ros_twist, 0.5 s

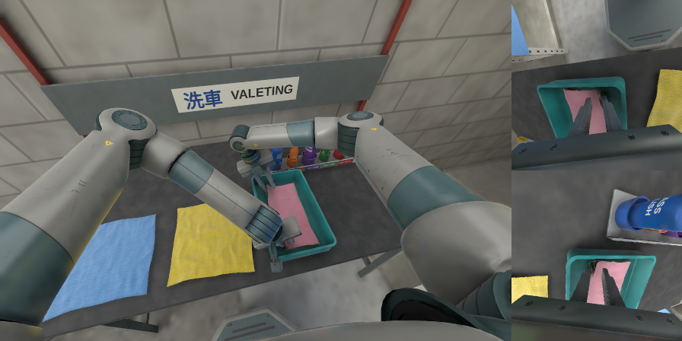R 600 -172 40, -14 -37 -92, 0 -93 37, 24. L 369 -173 39, 14 -37 -92, 0 93 -38, 24. Base. Head -12 48. Camera 134 -17 685, 65 -14 -75, -21 -98 0

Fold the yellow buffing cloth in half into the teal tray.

right_twist: {linear: {x: 0.000, y: 0.015, z: 0.043}, angular: {x: 0.02, y: -0.01, z: 0.00}}
right_gripper: {position: 0.024}
left_twist: {linear: {x: -0.001, y: 0.015, z: 0.045}, angular: {x: 0.04, y: -0.01, z: 0.02}}
left_gripper: {position: 0.024}
cmd_vel: {linear: {x: 0.000, y: 0.000}, angular: {z: 0.000}}
head: {pan: 0.00, tilt: 0.00}
